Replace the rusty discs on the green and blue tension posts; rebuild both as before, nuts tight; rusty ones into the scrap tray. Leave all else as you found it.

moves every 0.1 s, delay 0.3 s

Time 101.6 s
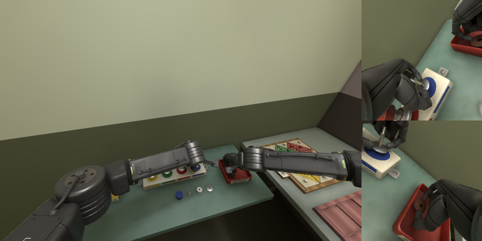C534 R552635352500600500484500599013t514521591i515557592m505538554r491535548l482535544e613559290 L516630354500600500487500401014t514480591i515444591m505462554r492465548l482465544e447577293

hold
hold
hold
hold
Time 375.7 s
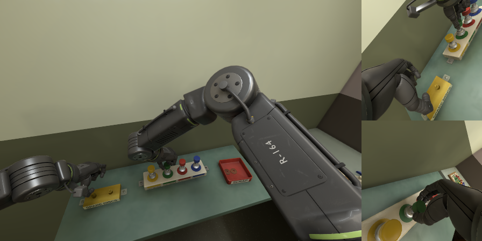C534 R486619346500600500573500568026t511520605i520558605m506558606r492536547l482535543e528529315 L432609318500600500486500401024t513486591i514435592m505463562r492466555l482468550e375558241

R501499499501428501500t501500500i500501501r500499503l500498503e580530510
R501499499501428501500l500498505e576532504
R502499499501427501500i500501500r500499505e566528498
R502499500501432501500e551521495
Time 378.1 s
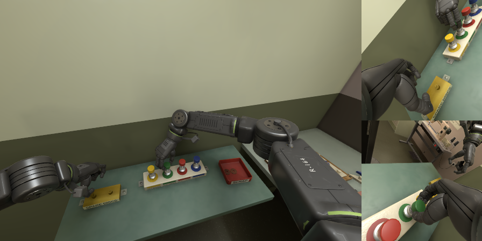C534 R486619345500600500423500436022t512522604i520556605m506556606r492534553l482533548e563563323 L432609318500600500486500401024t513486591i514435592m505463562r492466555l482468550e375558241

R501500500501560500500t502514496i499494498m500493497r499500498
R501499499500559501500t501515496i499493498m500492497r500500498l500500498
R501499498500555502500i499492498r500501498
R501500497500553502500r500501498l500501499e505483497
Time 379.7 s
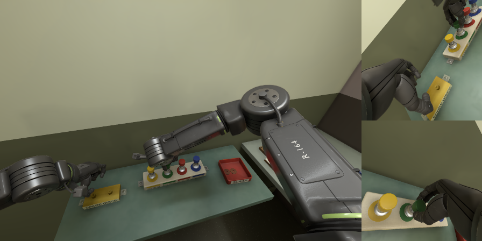C534 R486619345499600499533502594021t511523604i520556605m505556605r492536547l482535543e549542323 L432609318500600500486500401024t513486591i514435592m505463562r492466555l482468550e375558242

R500498500500519499500t500501500i500501500m500501500
R500499499500501500500t501500500m500501500
R500499499499488500500t501499500i500502500m500502500
R501499499500473500500t501499500i500503500m500502500e509489498
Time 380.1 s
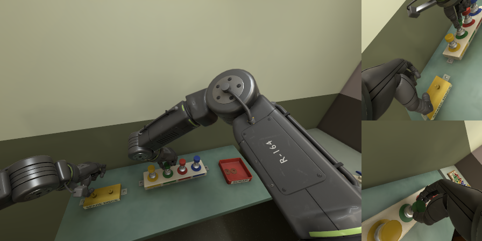C534 R486619346500600500580500560022t511521604i520556605m505556605r492536547l482535543e528531317 L432609318500600500486500401024t513486591i514435592m505463562r492466555l482468550e376558242

R501500499499455500500t501498500i500503500m500503500e527491504
R501500498499440500500t501496500i500503500m500504500e551504513
R501500498500432500500e566512516
R501499498500429501500t501498500r500500502l500498502e576523515
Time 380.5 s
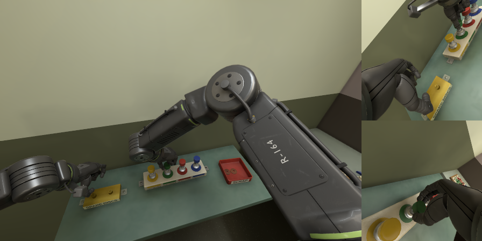C534 R486619346500600500569500572027t511519605i520559605m505558606r492536547l482535543e528529315 L432609318500600500486500401024t513486591i514435592m505463562r492466555l482468550e375558241

R501499498500428501500t501500500i500501500r500499503l500499502e580530510
R501499498501428501500r500498504l500498504e576531504
R502499499501427501500r500499505l500500503e567528498
R502499500501432501500e552521495
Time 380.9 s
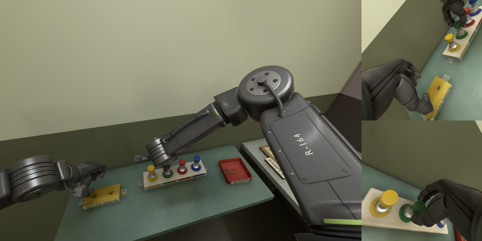C534 R486619346500600499501501600033t512516605i520561605m505562606r492535548l482534544e545531319 L432608318500600500486500401024t513486591i514435592m505463562r492466555l482468550e375558241

R502498500501441502500r500500503l501500501
R501498501500449502500r500500502l501499503e514498496
R500498502501454502500e510508499
R499498503501455502500e512531502
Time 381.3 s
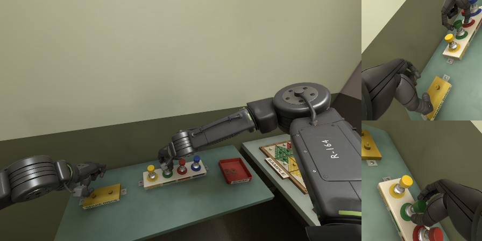C534 R486619345502600499429502570033t512516605i520562605m505562606r492534553l481534547e567539320 L432608318500600500486500401024t513486591i514435592m505463562r492466555l482468550e375558241

R499498502500454502500e514554503
R500499500500450502500
R502499499499442502500
R501499498499438502500t500504500i500497500m500495500
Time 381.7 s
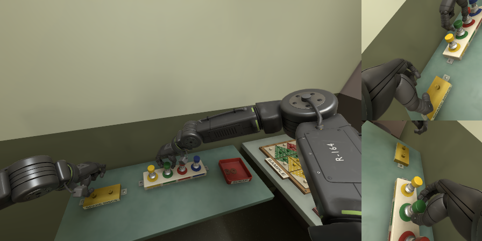C534 R486619346502600500403502524033t512516605i520562605m505562606r492534555l482533550e572542320 L432609318500600500486500401024t513486591i514435592m505463562r492466555l482468550e375558242

R500498498499443502500t500506500i500496500m500494500
R499498498499456502500i500496500m500494500
R500498498500473501500t500505500i500495500m500494500
Rt500500499m500500499
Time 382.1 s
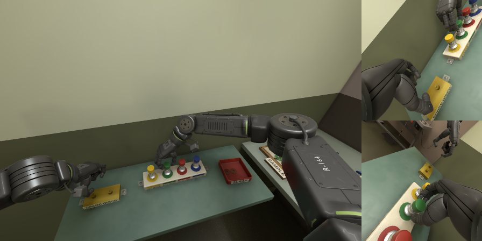C534 R486619346501600500408501462029t513518605i520560605m505559606r492534555l482533550e571559321 L432609318500600500486500401024t513486591i514435592m505463562r492466555l482468550e375558241

Rt500502499i500499500m500498499
Rt501509498i500498499m500495498l500500499
Rt501515497i499495499m500492498r500500497l500500498
Rt502517496i499493498m500491497
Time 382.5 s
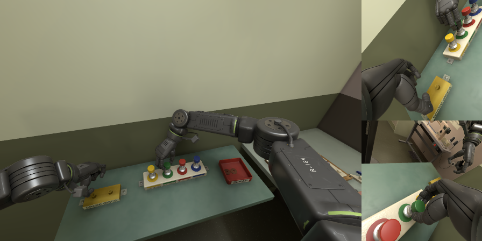C534 R486619345500600500423500436024t513520605i520557606m505556606r492534555l482533550e563563322 L432609318500600500486500401024t513486591i514435592m505463562r492466555l482468550e375558241

R501500499500507500500t502521493i499491497m499489495l501500498e505496499
R501500499500516500500r500500498l501501498
R501500499500530500500r500500498
R501499499500542500500m500490496r500500498l500500498
R501499499500551500500r500500498l500500498e530480493
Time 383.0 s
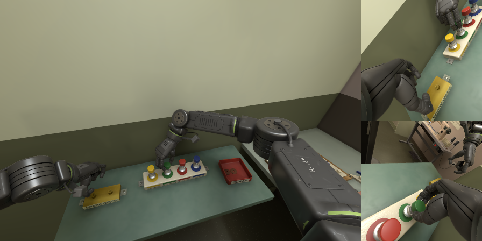C534 R486619345500600500423500436021t512522604i520556605m505555605r492534552l482533548e563563322 L432609318500600500486500401024t513486591i514435592m505463562r492466555l482468550e375558241

R501499499501555501500
R501499499501556501500r500500498l500500498
R501499498500555501500
R500500497500555502500e502483498
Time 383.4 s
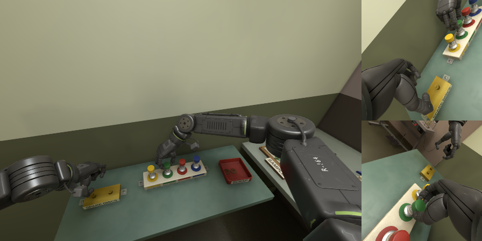C534 R486619346502600500404501473020t512523604i520556605m505555605r492534550l482533546e571559321 L432609318500600500486500401024t513486591i514435592m505463562r492466555l482468550e375558241

R499499497500556502500
R499499498501557502500t503519494i498490497r499501499l500501499
R499499499501558502500e481511507
R499499500501559501500e471506509
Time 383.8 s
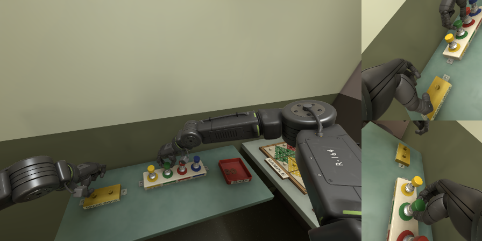C534 R487619346502600500406502535020t512524604i520557605m505555605r492534548l482533544e575549320 L432609318500600500486500401024t513486591i514435592m505463562r492466555l482468550e375558242

R499499500501559501500e460496510
R499499499501559500500t505519494r500501500l500501500e448481508
R499499499501558500500e438467504
R499499500501558499500e432462499
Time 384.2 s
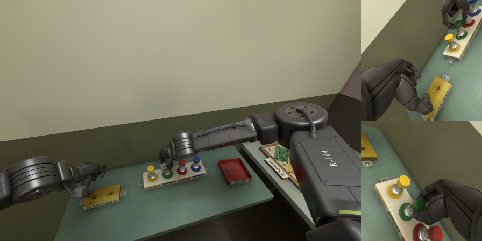C534 R486620345500600499446501584020t511523604i520557605m504555605r491535547l482534543e571551321 L432609318500600500486500401024t513486591i514435592m505463562r492466555l482468550e375558241

R500498500501558498500e430463493
R500498500501559498500e431468488
R500498500501559499500e433474484
R500498500501553499500e442479482
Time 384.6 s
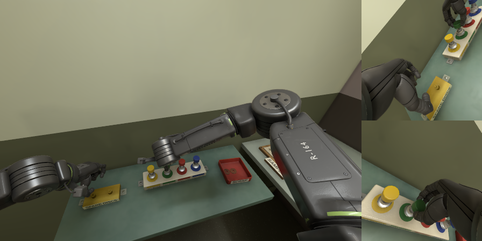C534 R486619345499600499508501600020t511523604i520556604m504555605r491535547l482535543e554543323 L432609318500600500486500401024t513486591i514435592m505463562r492466555l482468550e375558242

R499498500500544499500e453487484
R499498500500530500500
R500498500500517500500e482497493
hold
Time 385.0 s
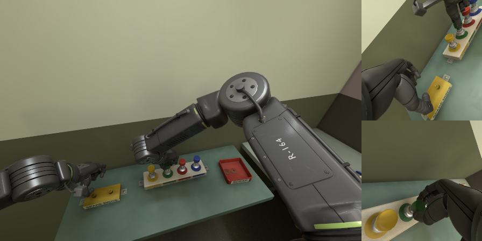C534 R486619346499600500566500575020t512522604i520556604m504555605r491535547l482535543e533533319 L432609318500600500486500401024t513486591i514435592m505463562r492466555l482468550e375558242

hold
Rt506521493r500501499
hold
R501500500500500500500
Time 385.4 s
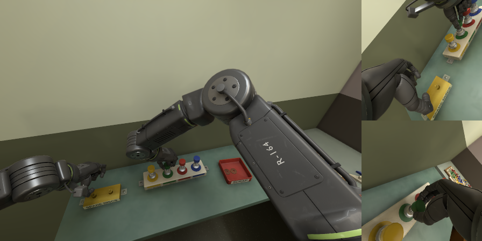C534 R486619346500600500583500556020t511522604i520556604m504555605r491535547l482535543e526531316 L432609318500600500486500401024t513486591i514435592m505463562r492466555l482468550e375558242

hold
hold
R501499500
Rt505517495i499493498m500492497
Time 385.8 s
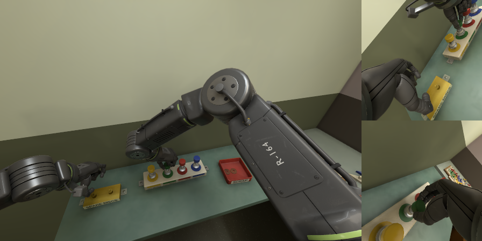C534 R486619346500600501583500555020t511522604i520556604m504555605r491536547l482535543e525531316 L432609318500600500486500401024t513486591i514435592m505463562r492466555l482468550e375558242

R500499500499498500500t502507498i500497499m500497499
R500499500499495500500t500499500i500501500m500501500
R500499500499488499500
R500499500499481499500t500499500i500502500m500502500
R501500499500465500500t501499500i500503500m500502500
R501500499500448500500t501497500i500504500m500504500e537495508
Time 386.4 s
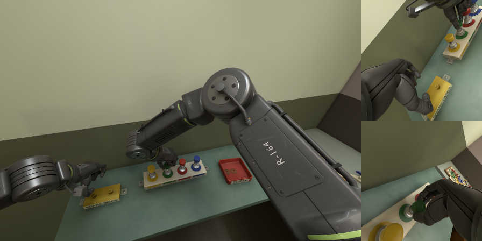C534 R486619346499600501582500557023t511521604i520556604m504555605r491536547l482535543e526530316 L432609318500600500486500401024t513486591i514435592m505463562r492466555l482468550e375558242

R501500498499436500500t500497500i500502500e558508515
R501499498499430500500i500499500e571516516
R501499498500428501500t500499500i500499500m500502500r500500501l500500501e580528514
R500498498501428501500t501500500i500501501m501501500r500497503l501498504e580532508
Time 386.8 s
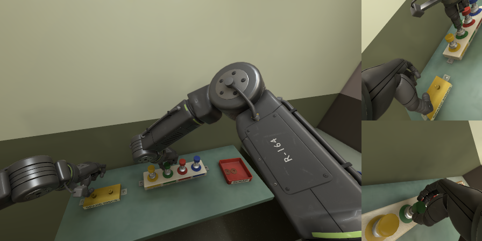C534 R486619346500600500558500582028t511518604i520559604m504558605r491536547l482535543e531528316 L432609318500600500486500401024t513486591i514435592m505463562r492466555l482468550e376558242

R501499498501428501500m501501500r500499504l500499503e572532502
R502499499501429501500i500502500r500499503l501499504e561524496
R502499500500435501500i500501500r500500505l500499503e542516495
R502499501500444502500
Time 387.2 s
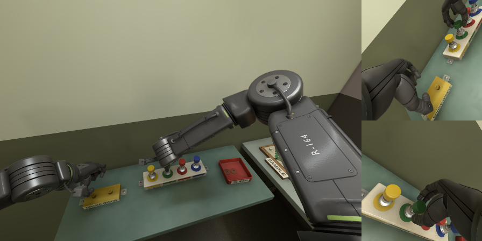C534 R486619345501600499482501598031t511516604i520560605m504561605r492535548l482535544e555534321 L432608318500600500486500401024t513486591i514435592m505463562r492466555l482468550e375558241

R501498501500451503500r500500503l500499502
R499498502501455503500e510516500
R498497503501455502500r500500501e514540502
R500498501500453502500e513558503
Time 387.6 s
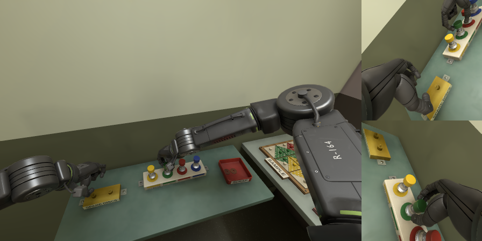C534 R486619345502600499420503559033t512516604i520562605m505562605r492534554l482533549e570540320 L432609318500600500486500401024t513486591i514435592m505463562r492466555l482468550e375558241

R502499500500447501500
R502499499499438502500m500499500
R500498498499439502500t501505500i500495500m500495500
R499498497499447503500
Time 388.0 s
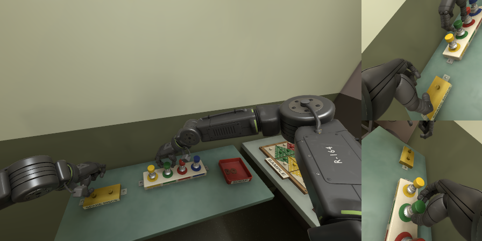C534 R486619346502600500401502512033t512516604i520562605m505562605r492534555l482532550e574549320 L432608318500600500486500401024t513486591i514435592m505463562r492466555l482468550e375558241

R499498498500464502500t500505500i500495500m500495500
R500499498500480501500t500504500i500499500m500499500
Rt500504499i500498499m500498499
Rt501512497i499494499m500495498r500500498l501501499
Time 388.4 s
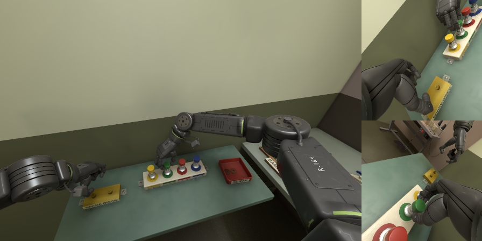C534 R486619346501600500414501450026t513520604i520558605m505558605r492534555l482532550e567561322 L432608318500600500486500401024t513486591i514435592m505463562r492466555l482468550e375558241

Rt502519494i499490497m500491496l501500498
Rt502520493m500491496r500500498l501500498
Rt502520494i499489497m500490497r500500498l501500498
Rr500500498l501500498
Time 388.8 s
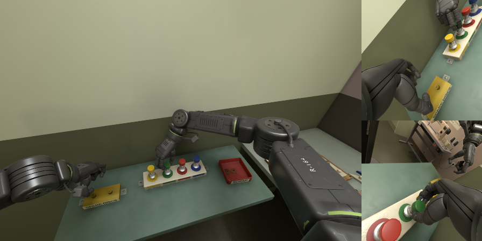C534 R486619345500600500424500435022t513522604i520557605m505556605r492534554l482533549e563563323 L432608318500600500486500401024t513486591i514435592m505463562r492466555l482468550e375558241

R501499499500506500500r500500498l500500498e504496499
R501499499500515500500t502521493i498490497r500500498l500500498
R501499499500528500500
R501499499501541500500m499491496r500500498l500501498e529487494
R501500499500550500500
R501500500500555500500
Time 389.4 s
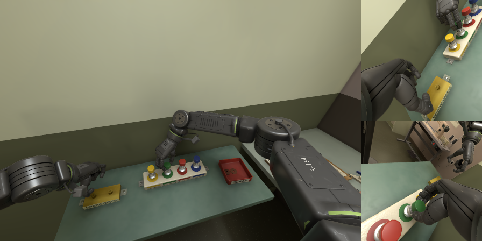C534 R486619345500600500420500440021t512522604i521555605m506555605r492534551l482533546e564562322 L432609318500600500486500401024t513486591i514435592m505463562r492466555l482468550e375558241

R501499500500556501500t504520493r500501498l500501499
R501499499500554501500
R501499498500553502500e501478498
R500499498500554502500t505517495i498491497m500492497r499501499l500501499
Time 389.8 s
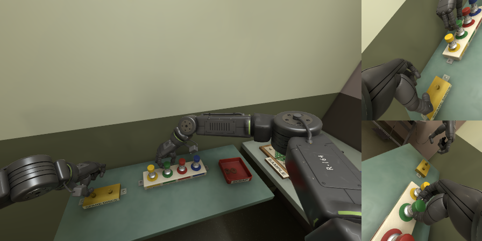C534 R486618346502600500401502487020t511523604i520556605m505556605r492534549l482534544e573556321 L432608318500600500486500401024t513486591i514435592m505463562r492466555l482468550e375558242

R500499499501557502500t507514497i498492498m500492498
R500499500501558501500t508516496i498491498m500490497r500501499
R500499501501559501500t508518495i498491498m499488496e474508508
R500499501501559501500t509519493i497490497m499487495e464501509
